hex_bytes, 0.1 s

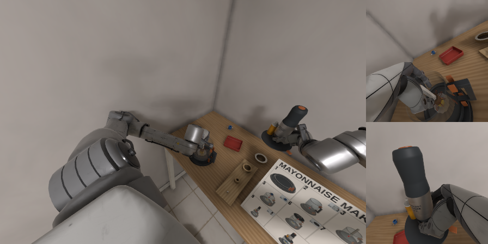R 438 429 391, -26 69 68, 93 -2 37, 37, tips 14 23 134, 26 75 135, 8 77 135, -11 47 60. L 123 615 502, 3 100 6, -49 7 -87, 27, tips 15 -29 134, 25 -72 136, 7 -72 135, -11 -44 72. Base. Camera 725, 0 65 76, 100 0 0

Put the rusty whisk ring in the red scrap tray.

800800800800800800C87800800800800800800800800800800800800806807865800800800BDC800800800800800800800800800800800800800800800
